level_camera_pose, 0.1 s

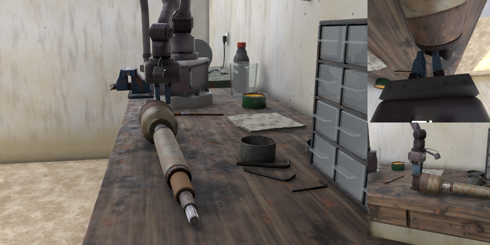R -64 189 1010, -2 100 8, -99 -1 -15, 17. Camera 1169, -1 25 97, 100 2 0
R484547502498600508401499485017

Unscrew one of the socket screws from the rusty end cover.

R484548503479598506403480484000
